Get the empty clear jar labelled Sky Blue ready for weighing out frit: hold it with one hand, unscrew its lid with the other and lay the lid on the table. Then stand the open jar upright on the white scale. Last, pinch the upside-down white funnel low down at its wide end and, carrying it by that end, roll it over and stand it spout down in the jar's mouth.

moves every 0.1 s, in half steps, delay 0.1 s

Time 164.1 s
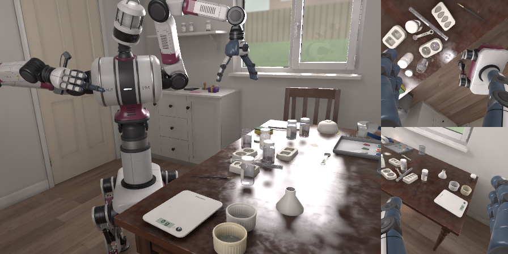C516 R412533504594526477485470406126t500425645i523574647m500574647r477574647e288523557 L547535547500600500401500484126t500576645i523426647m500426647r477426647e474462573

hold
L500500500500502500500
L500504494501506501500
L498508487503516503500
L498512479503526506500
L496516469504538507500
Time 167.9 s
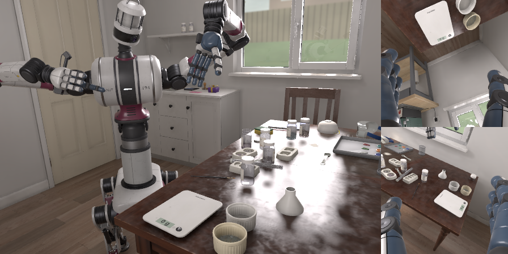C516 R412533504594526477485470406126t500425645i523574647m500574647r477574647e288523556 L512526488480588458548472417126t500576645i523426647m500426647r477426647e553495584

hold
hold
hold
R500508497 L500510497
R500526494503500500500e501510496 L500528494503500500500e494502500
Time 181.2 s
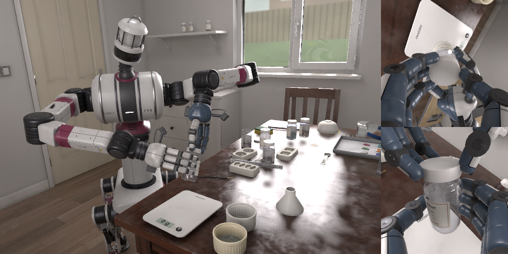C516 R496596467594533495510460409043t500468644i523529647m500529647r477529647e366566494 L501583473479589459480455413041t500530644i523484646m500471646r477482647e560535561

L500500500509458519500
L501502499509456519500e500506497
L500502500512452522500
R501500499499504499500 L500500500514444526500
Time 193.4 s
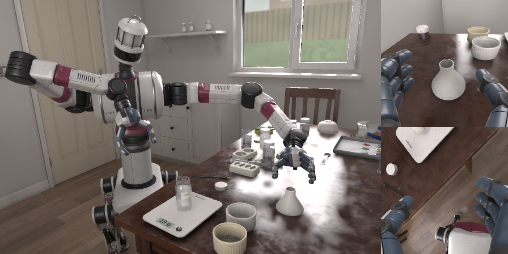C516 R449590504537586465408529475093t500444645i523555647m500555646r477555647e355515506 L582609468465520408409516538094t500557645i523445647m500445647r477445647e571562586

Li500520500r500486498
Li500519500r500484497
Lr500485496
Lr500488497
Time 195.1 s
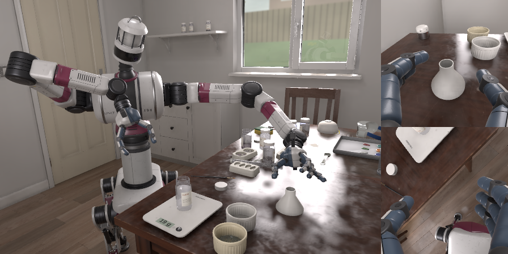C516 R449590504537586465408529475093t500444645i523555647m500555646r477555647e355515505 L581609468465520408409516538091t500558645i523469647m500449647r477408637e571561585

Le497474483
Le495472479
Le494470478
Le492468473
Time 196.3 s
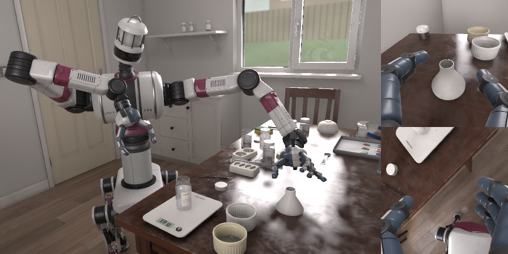C516 R449589504537586465408529475093t500444645i523555647m500555646r477555647e355515506 L582609469465520408409516538091t500558645i523469647m500449647r477408637e566544569

hold
L498512493t500502500
L497526489
L492544482
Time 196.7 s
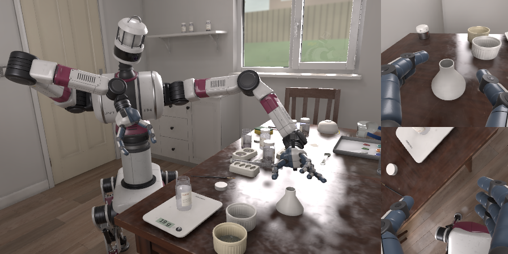C516 R449589504537586465408529475093t500444645i523555647m500555646r477555647e355515506 L581610468465520408409516538092t500558645i523469647m500449647r477408637e566545569

L492550476
L492552473
L493552475
L492546476
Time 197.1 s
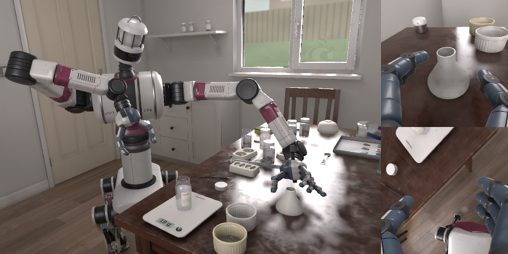C516 R449589504537586465408529475093t500444645i523555647m500555646r477555647e355515506 L580621463465520409409516538093t500559645i523469647m500449647r477408637e564553562

L491536478
L492524479
L492514482
L495506487
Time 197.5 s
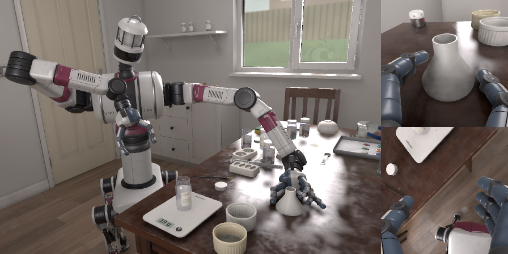C516 R449589504537586465408529475093t500444645i523555647m500555646r477555647e355515506 L578627458465520409409516538093t500559645i523469647m500449647r477408637e561561556

hold
Lt500502500
Lt500503500
hold
Lt500490502
hold
Lt500490501
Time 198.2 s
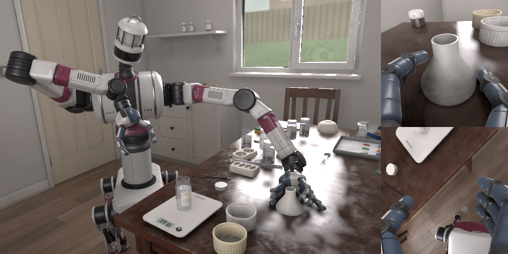C516 R449590504537586465408529475093t500444645i523555647m500555646r477555647e355515506 L578628457465520408409515538092t500558646i523469647m500449647r477408637e560562555

Lt500493501
Lt500495500
Lt500495500
Lt500494500
Lt500494500i500501499
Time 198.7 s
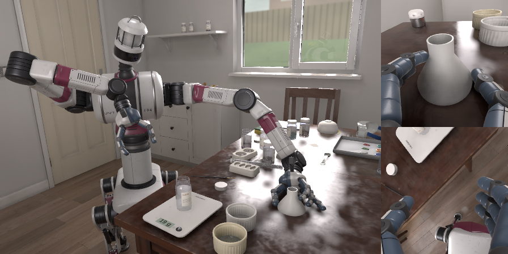C516 R449590504537586465408529475093t500444645i523555647m500555646r477555647e355515506 L578628457465520408409516538083t500550647i523468647m500449647r477408637e560562555

Lt500493500i500501499
Lt500493500
Li500503499
Li500506499
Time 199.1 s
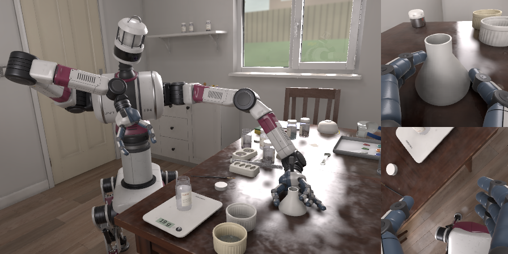C516 R449589504537586465408529475093t500444645i523555647m500555646r477555647e355515506 L578628457465520408409516538079t500545647i523466647m500449647r477408637e560562555

Li500506499
Li500509499
L500500500497500494500
L499496501495500487500
L497496503492500485500
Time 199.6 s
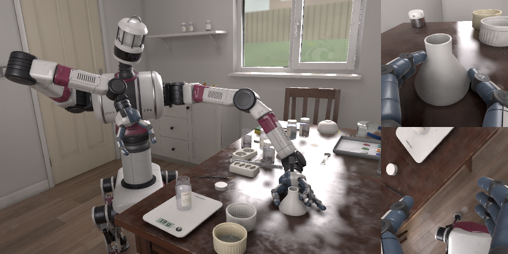C516 R449590504537586465408529475093t500444645i523555647m500555646r477555647e355515506 L578628457466520408409517538078t500544647i523467647m500449647r477408637e560562555

L496496502491500483500i500509499
L496496502492500485500
L497496500494500486500
L499498501495500490500
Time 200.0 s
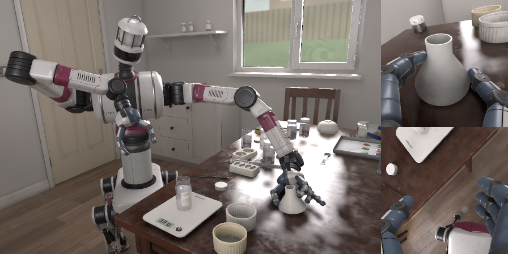C516 R449590504537586465408529475093t500444645i523555647m500555646r477555647e355515506 L577626458468519407411529536078t500544647i523468647m500449647r477408637e561560557

L500500500
hold
hold
Li500501500r500506504
Li500502499r500510506
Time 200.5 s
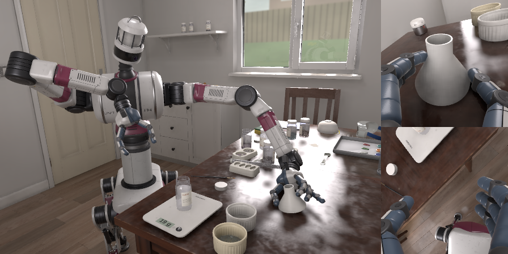C516 R449590504537586465408529475093t500444645i523555647m500555646r477555647e355515506 L577626458469518407413533536078t500545647i523468647m500449647r477408637e562559558

Li500503499
Li500506499r500510506
Li500509498r500510505
Li500510498r500510505
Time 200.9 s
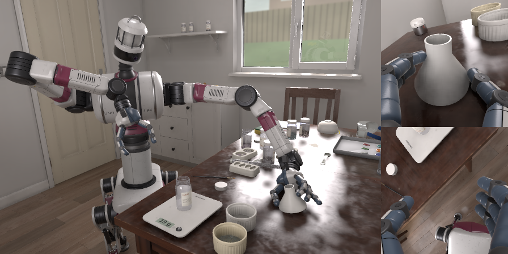C516 R449589504537586465408529475093t500444645i523555647m500555646r477555647e355515506 L577626458469518407413533536077t500544647i523467647m500449647r477418644e562559558

Lr500511504
Lr500511504
Li500509499r500511504
Li500508499r500511503
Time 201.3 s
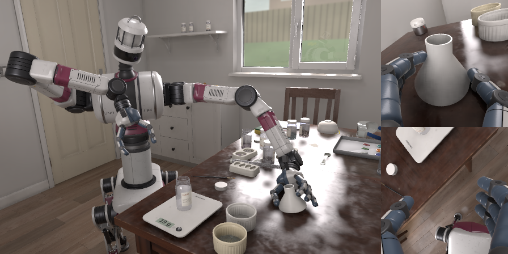C516 R449589504537586465408529475093t500444645i523555647m500555646r477555647e355515506 L577626458469518407413533536077t500544647i523467646m500449647r477431649e562559557

Lr500511503
hold
hold
hold
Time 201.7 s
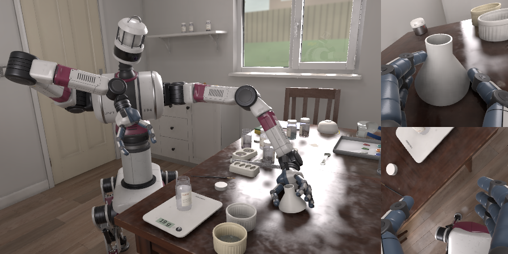C516 R449590504537586465408529475093t500444645i523555647m500555646r477555647e355515506 L577626458469518407413533536078t500544647i523467647m500449647r477442652e562559557

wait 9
Li500502500r500496498
Li500504500r500511502
Li500505500
Li500508500r500511502
Li500509499r500511501
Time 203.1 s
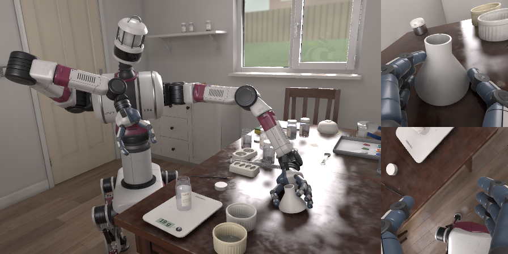C516 R449589504537586465408529475093t500444645i523555647m500555646r477555647e355515506 L577626458469518407413533536077t500544647i523467647m500449647r477449653e562559557

Li500510498r500511501
Li500509498r500510501
Lt500495500i500508498r500508501
hold
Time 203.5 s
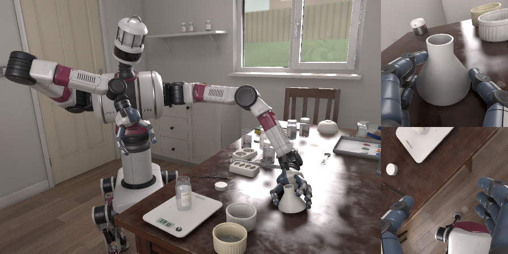C516 R449589504537586465408529475093t500444645i523555647m500555646r477555647e355515506 L577626458469518407413533536079t500546647i523469647m500449647r477452654e562559558

hold
L500500500503500503500
L500498500504500507500
L501496499506500511500
L501494499506500514500
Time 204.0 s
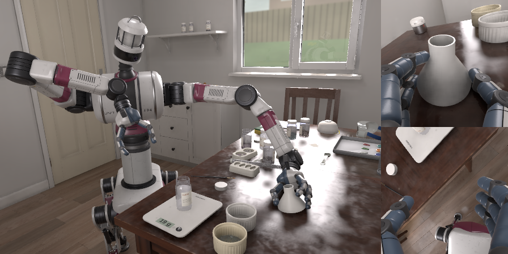C516 R449590504537586465408529475093t500444645i523555647m500555646r477555647e355515506 L577626458468519407412529536079t500546647i523471646m500449647r477453654e562559557

L501494499506500514500i500496501
L501492499506500514500i500491501
L503492497508500515500
L503492497508500515500i500497500
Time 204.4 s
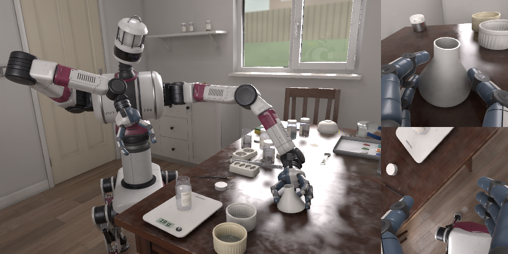C516 R449589504537586465408529475093t500444645i523555647m500555646r477555647e355515506 L577624457466520408409518537077t500544647i523468647m500449647r477454654e561558557

L503490500508500512500t500497500i500502500
L503488500505500510500
L503484500503500506500
L500484500
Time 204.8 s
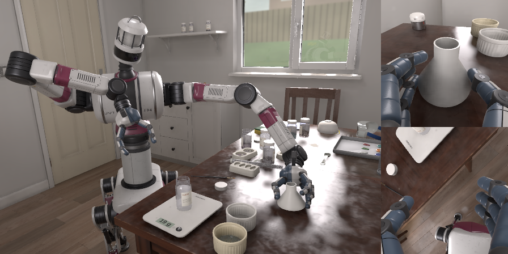C516 R449589504537586465408529475093t500444645i523555647m500555646r477555647e355515506 L578622457464521409408508538077t500544647i523468647m500449647r477454654e561557556

L500488500
hold
hold
hold
Li500490501
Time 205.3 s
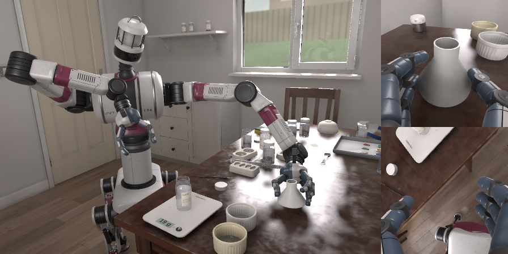C516 R449590504537586465408529475093t500444645i523555647m500555646r477555647e355515506 L578620457464522409408508538077t500544647i523468647m500449647r477454654e561555557

hold
Li500490501
Li500489500
Li500489500
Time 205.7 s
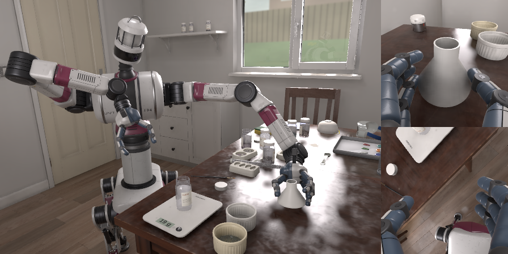C516 R449589504537586465408529475093t500444645i523555647m500555646r477555647e355515506 L578620457464522409408508538077t500544647i523460648m500449647r477454654e561555557

Li500489499
Li500490499
hold
hold
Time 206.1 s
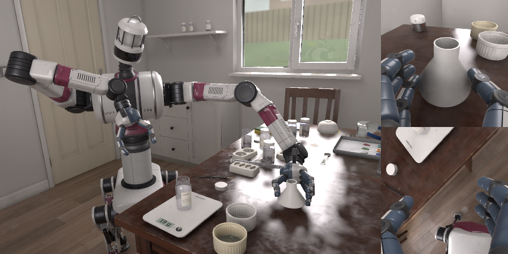C516 R449589504537586465408529475093t500444645i523555647m500555646r477555647e355515506 L578620457464522409408508538077t500544647i523446647m500449647r477454654e561555557

L497484500502500510500
L494468500505500521500
L492452500508500529500e499466501
L489446500510500534500
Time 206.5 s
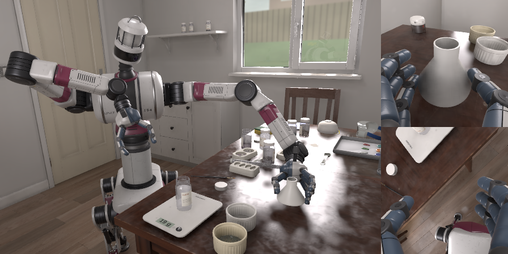C516 R449590504537586465408529475093t500444645i523555647m500555646r477555647e355515506 L577617457463520409408501538077t500544647i523444647m500449647r477454654e562553558

L483446498511500535500
L479450499513502536500
L472458501513502536500
L467464500513502536500
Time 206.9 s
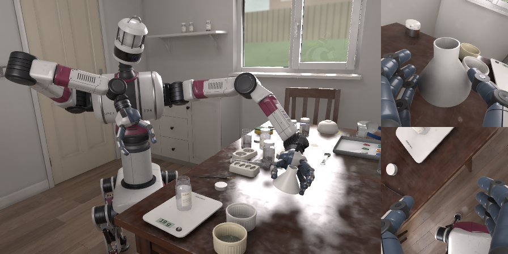C516 R449589504537586465408529475093t500444645i523555647m500555646r477555647e355515505 L574606457458518411411475537077t500544647i523444647m500449647r477454654e561545559

L465470500513502536500
L465470500513502536500
L462472500513502536500
L462472500514504535500
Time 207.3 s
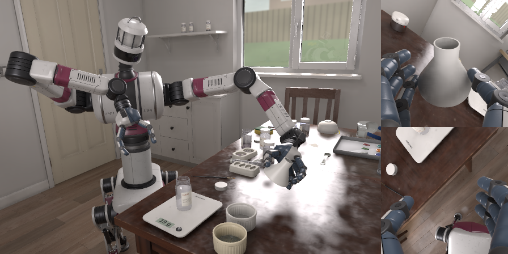C516 R449590504537586465408529475093t500444645i523555647m500555646r477555647e355515505 L565598457452514413423446534077t500544647i523444647m500449647r477454654e561539560

L462474500514504535500
L463472498514504535500
L462472500517504535500
L462472500517504535500
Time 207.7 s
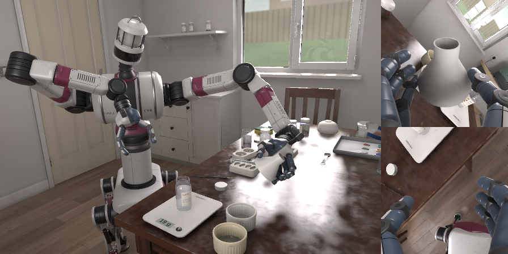C516 R449590504537586465408529475093t500444645i523555647m500555646r477555647e355515505 L558593457448510415438427529077t500544647i523444647m500449647r477454654e560536561

L462474500515504533500
L462478500515506533500e488480495
L462480500518506533500
L459482500518506533500
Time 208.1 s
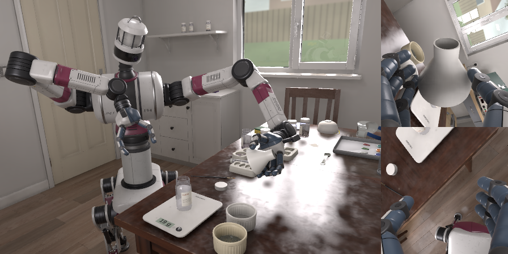C516 R449590504537586465408529475093t500444645i523555647m500555646r477555647e355515505 L550588457443506418459411521077t500544647i523444647m500449647r477454654e559532561

L456486500518506533500
L458490499518506533500
L456490500519506532500
L456492500519508532500
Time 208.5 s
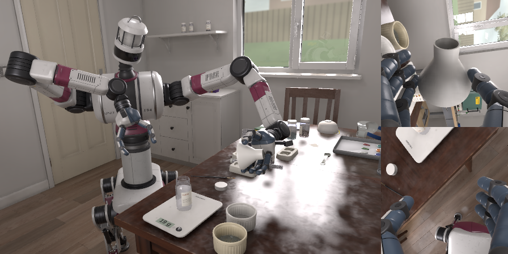C516 R449590504537586465408529475093t500444645i523555647m500555646r477555647e355515506 L541585457439503421483402510077t500544647i523444647m500449647r477454654e557530559

L456492500519508532500
L456494500519508532500
L455492499519508532500
L455492499521508530500
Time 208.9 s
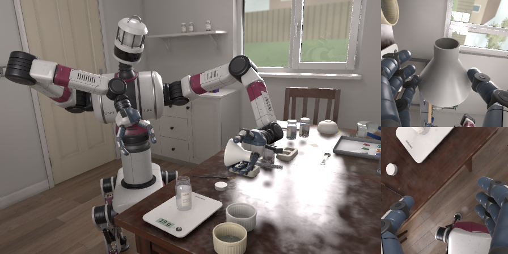C516 R449590504537586465408529475093t500444645i523555647m500555646r477555647e355515506 L532583457435499424506400496077t500544647i523444647m500449647r477454654e556528557

L456494500521508530500
L456494500521508530500
L456494500522508529500e487492485
L456494500522510529500e485492484
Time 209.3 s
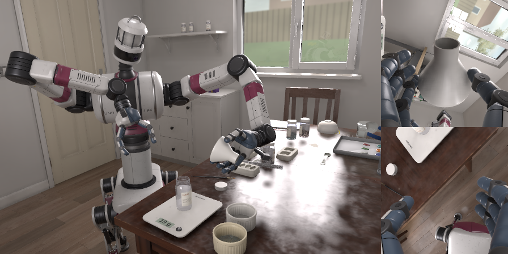C516 R449590504537586465408529475093t500444645i523555647m500555646r477555647e355515506 L523581457431495428527406480077t500544647i523444647m500449647r477454654e554528555

L456494500522510529500e488498483
L458498501524510530500e490500485
L460500501524510530500
L463502498522510529500
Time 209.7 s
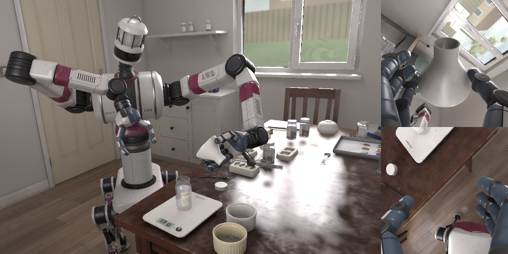C516 R449590504537586465408529475093t500444645i523555647m500555646r477555647e355515505 L513580457428492432544419463077t500544647i523444647m500449647r477454654e551527552

L466504498524512527500
L467510500524512527500
L470512500524512527500
L473514500525512526500
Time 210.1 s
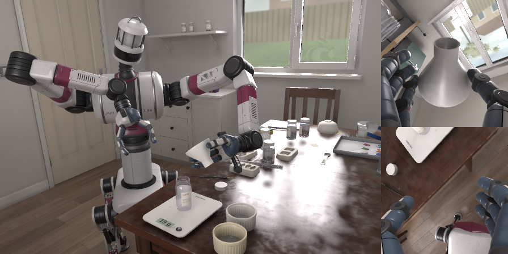C516 R449589504537586465408529475093t500444645i523555647m500555646r477555647e355515505 L506581457424488436556437446077t500544647i523444647m500449647r477454654e549529548

L473516500525512526500
L472516501525512526500
L473516500525512526500
L473516500525512526500
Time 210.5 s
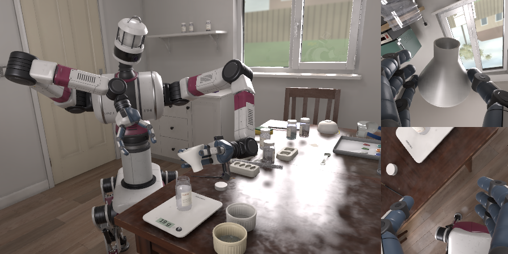C516 R449589504537586465408529475093t500444645i523555647m500555646r477555647e355515505 L500584457422484440561460431077t500544647i523444647m500449647r477454654e548533544

L473514500525514526500
L475514501525514523500
L479514499522510520500e485514481
L482510499516508515500
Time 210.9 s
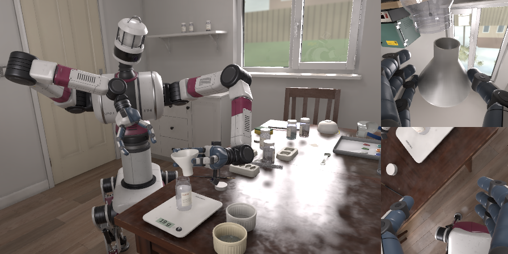C516 R449590504537586465408529475093t500444645i523555647m500555646r477555647e355515505 L494587457419480444559485420077t500544647i523444647m500449647r477454654e545537540

L489506500509506508500
L497502500503502503500
hold
L500500500
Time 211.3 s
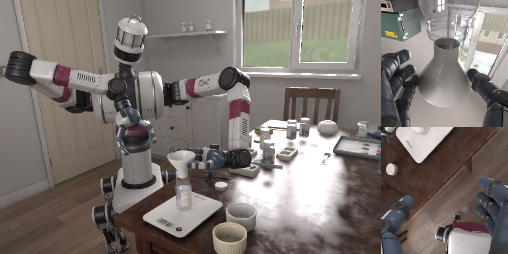C516 R449590504537586465408529475093t500444645i523555647m500555646r477555647e355515505 L492589457419479446556495417077t500544647i523444647m500449647r477454654e543538537

hold
L500502500501500501500
L501506501
L501510501
L501512501
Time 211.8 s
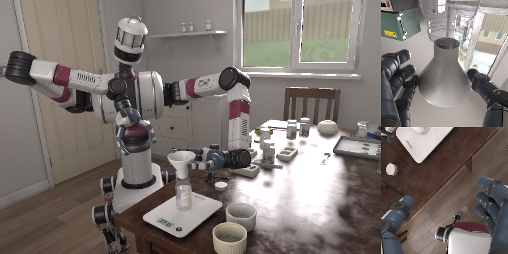C516 R449590504537586465408529475093t500444645i523555647m500555646r477555647e355515505 L492589457419478446556496417077t500544647i523444647m500449647r477454654e543538537

L500510500
L500510500
L500508500
hold
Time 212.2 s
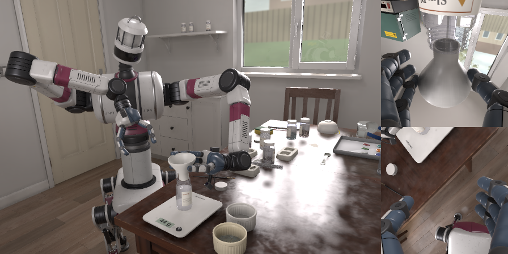C516 R449589504537586465408529475093t500444645i523555647m500555646r477555647e355515506 L492591458419478446556496417077t500544647i523444647m500449647r477454654e543540537

hold
hold
L500506500
L500512500
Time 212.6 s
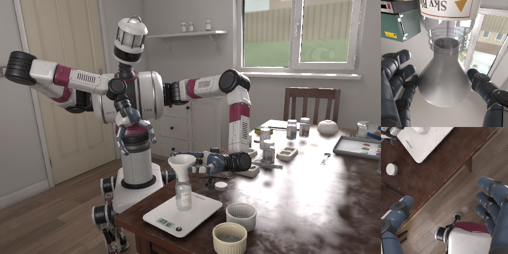C516 R449589504537586465408529475093t500444645i523555647m500555646r477555647e355515506 L492592458419478446556496417077t500544647i523444647m500449647r477454654e543541536

L500516500
L500514500
L500514500
L500514500
